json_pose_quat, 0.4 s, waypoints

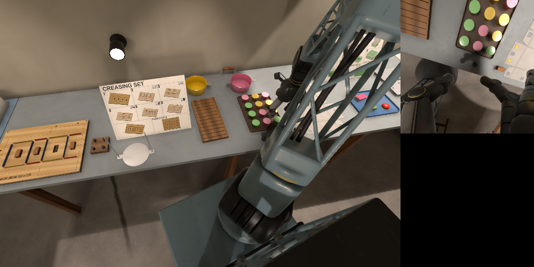R 378 -410 235, 4 -2 -100, 2 -100 3, 59, tips 0 -43 176, 30 124 157, 0 40 178, -30 124 157. Base. Head -25 56. Camera 3 173 923, 50 -23 -83, -42 -91 0
{"arm": {"position": [0.378, -0.410, 0.235], "rotation": [0.012, 1.000, 0.010, 0.018], "gripper": 0.059, "thumb": [0.000, -0.043, 0.176], "index": [0.030, 0.124, 0.157], "middle": [0.000, 0.040, 0.178], "ring": [-0.030, 0.124, 0.157]}, "base": [0.000, 0.000, 0.000], "head": [-0.437, 0.983]}

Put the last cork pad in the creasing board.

{"arm": {"position": [0.354, -0.545, 0.165], "rotation": [0.016, 0.998, -0.066, 0.007], "thumb": [0.000, -0.042, 0.176]}}
